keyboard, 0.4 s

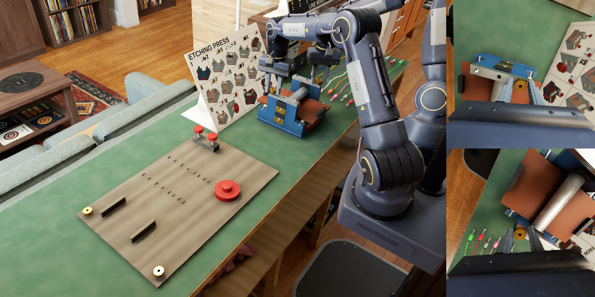R 363 625 1165, 0 100 0, -100 0 2, 30. L 184 625 1092, 0 100 0, -88 0 47, 30. Base. Camera 773, 1 64 77, 100 -1 0

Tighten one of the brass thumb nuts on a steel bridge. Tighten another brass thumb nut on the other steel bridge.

R> d1 s1 q20 x30 L> d1 q20 x30
